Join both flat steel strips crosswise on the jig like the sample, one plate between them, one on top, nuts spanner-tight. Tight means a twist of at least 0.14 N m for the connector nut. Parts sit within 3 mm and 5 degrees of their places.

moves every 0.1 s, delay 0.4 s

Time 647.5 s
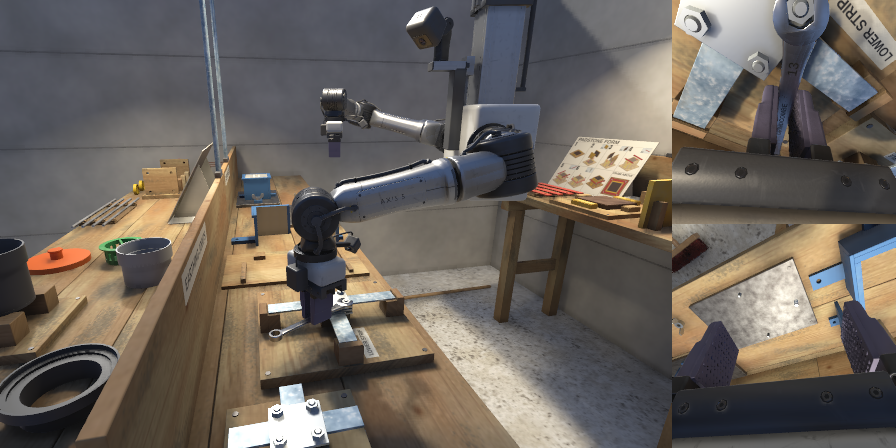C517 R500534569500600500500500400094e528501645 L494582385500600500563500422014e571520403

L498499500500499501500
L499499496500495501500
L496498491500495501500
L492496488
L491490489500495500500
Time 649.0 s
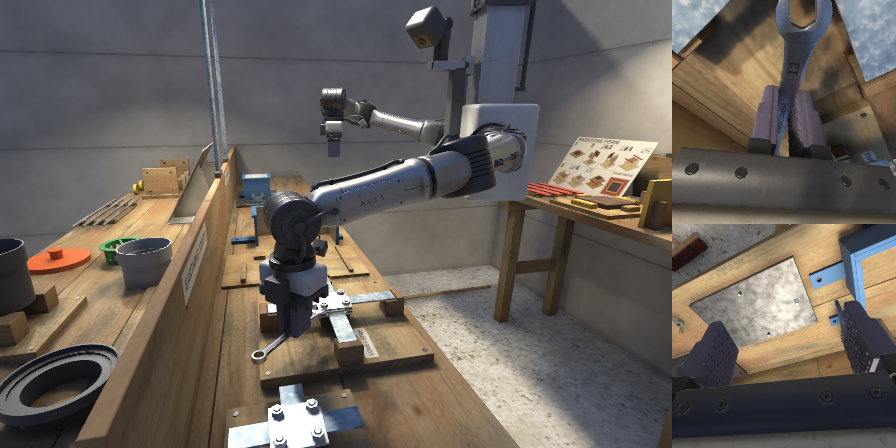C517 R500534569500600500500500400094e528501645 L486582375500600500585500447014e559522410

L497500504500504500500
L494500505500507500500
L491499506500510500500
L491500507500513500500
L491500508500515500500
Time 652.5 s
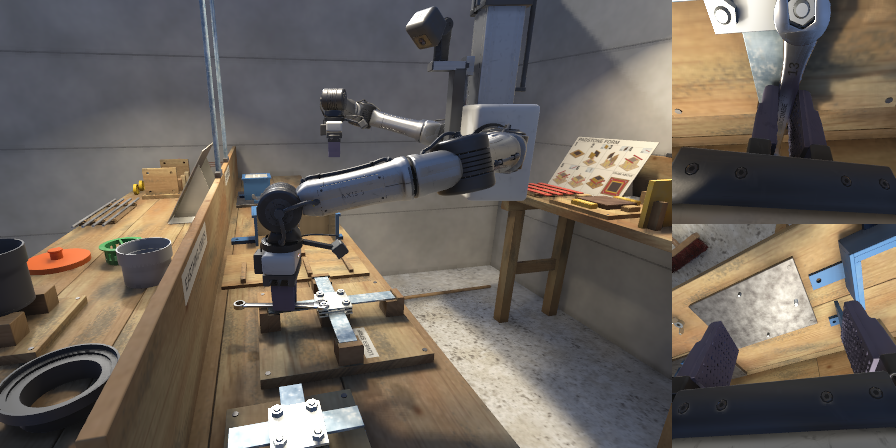C517 R500534569500600500500500400094e528501645 L479582394500600500499500400014e557521411

L492487502500496500500
L493492510500488500500
L493502516500483500500e494497504
L495509512500488500500
L499510505
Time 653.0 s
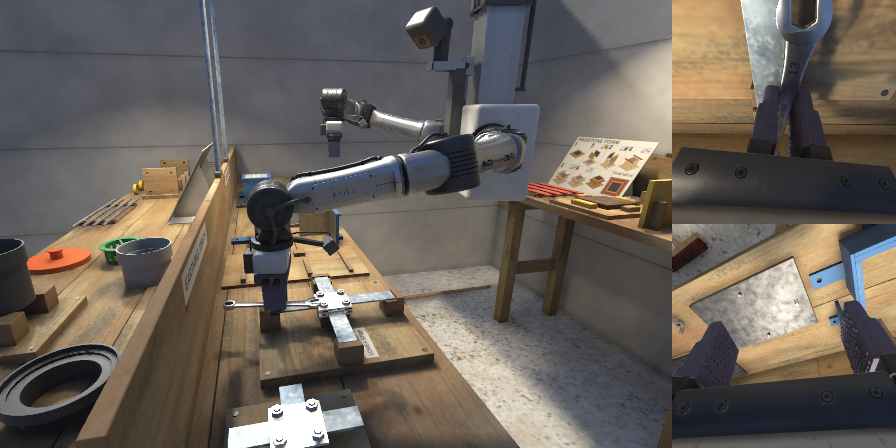C517 R500534569500600500500500400094e528501645 L474579393500600501507501400014e552521414

L502507501
L505502500
L504500500
L503500501
L501500503500502500500
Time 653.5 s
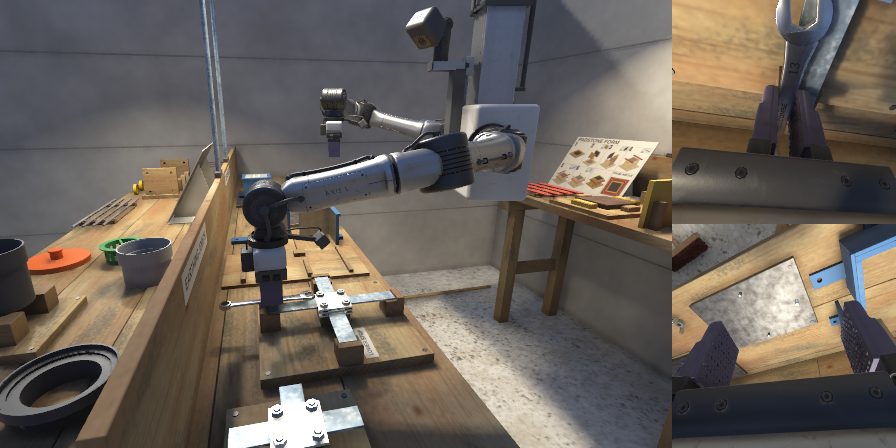C517 R500534569500600500500500400094e528501645 L473582398500600500524500403014e551521415

L500499505500504500500
L499499508500507500500
L499500510500510500500
L499500511500513500500
L499500512500515500500
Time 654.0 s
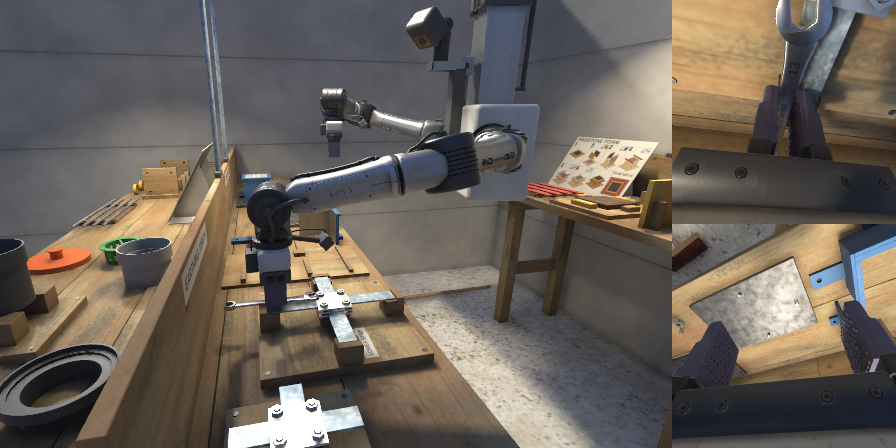C517 R500534569500600500500500400094e528501645 L474582399500600500521500402014e553521414

L500500512500515500500
L501500511501514500500
L502500509501511500500
L503500506500506500500
L506500503500503500500e505497496
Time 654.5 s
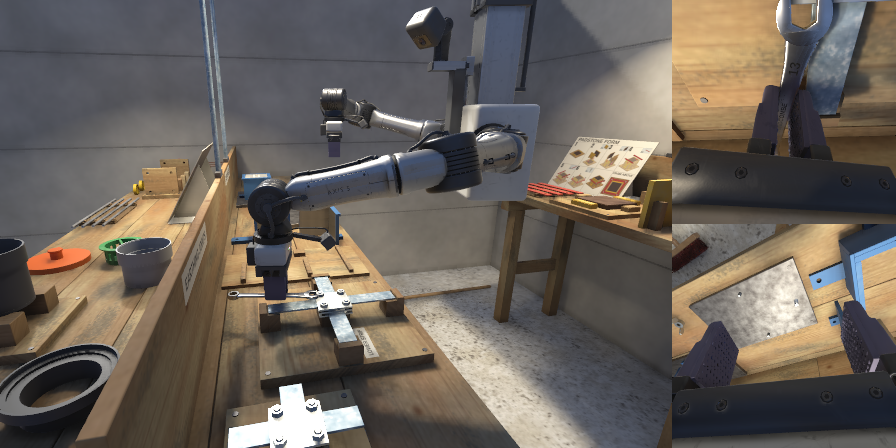C517 R500534569500600500500500400094e528501644 L474582405500600500495500400014e553520414

L508500501e508495495
L506500500
L502500500
hold
hold
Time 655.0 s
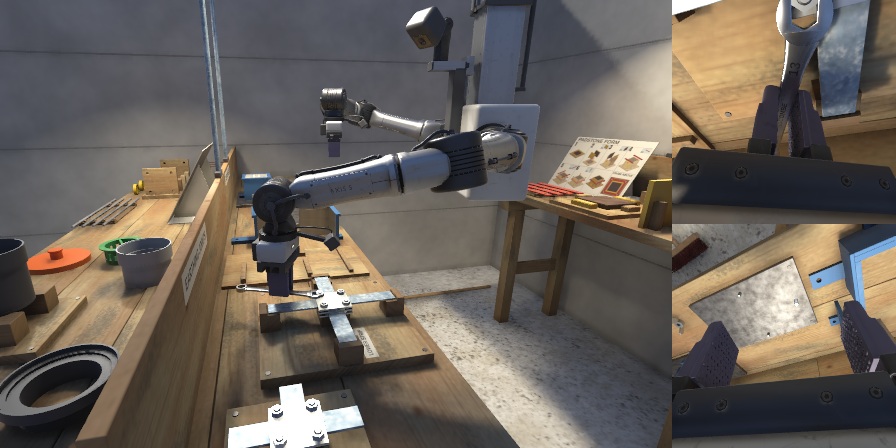C517 R500534569500600500500500400094e528501645 L476582407500600500482500402014e556519412

hold
L501500505500508500500
L502500510500516500500
L503500511500519500500
L504499511501519500500
L505499512501520500500
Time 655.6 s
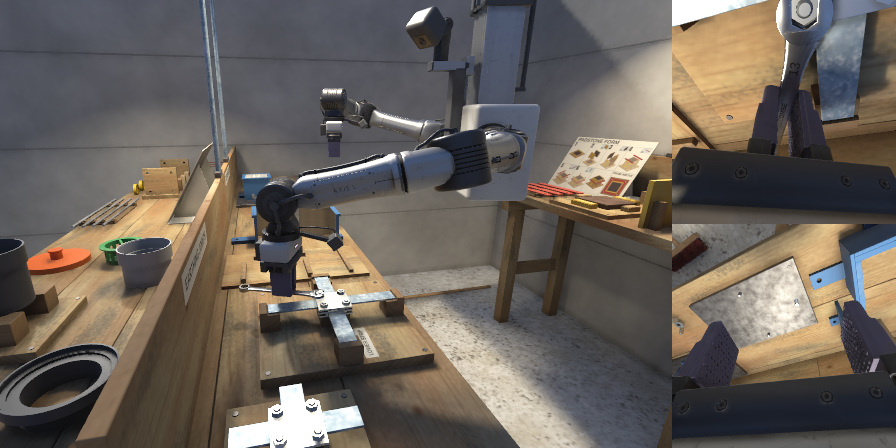C517 R500534569500600500500500400094e528501645 L477582407500600500481500402014e557519411

L506500511500520500500
L507500510500519499500
L507500510500519499500
L508500510500520499500e506497497
L509500509500520500500e507497496
